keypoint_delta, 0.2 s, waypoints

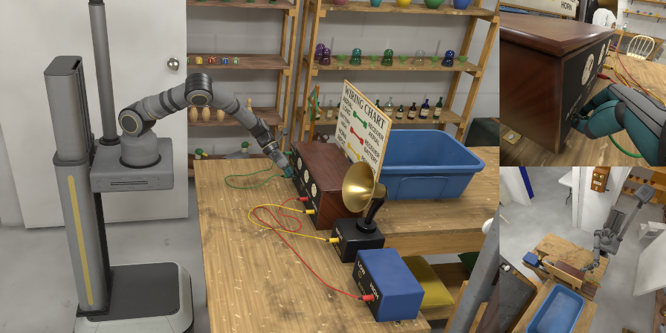R 206 803 1409, 56 82 10, 18 0 -98, 0, tips 13 36 103, 13 51 106, 6 37 58. Base. Camera 847, 3 48 88, 100 -6 0

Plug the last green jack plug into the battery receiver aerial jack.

R498498498500500500500500500t500502499i501489497m500500500 B500501500
